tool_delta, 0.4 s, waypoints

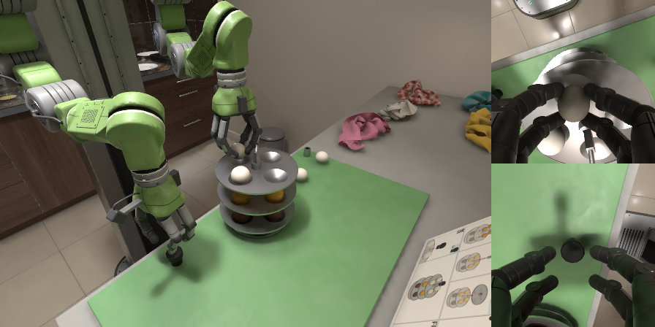R -170 409 362, 0 100 0, -84 0 54, 35, tips 19 -25 147, 18 26 147, -18 25 147, -18 -25 147. L -29 305 536, 2 100 -5, 89 0 46, 19, tips 18 18 146, 18 -17 146, -18 -15 146, -18 16 146. Base. Camera 503, -2 55 84, 100 3 0

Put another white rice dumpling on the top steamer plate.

R500500500500500500501i500501500m500500500r500500500 L499500513500500500485t500497499i500503499m500504499r500497499 B500500500
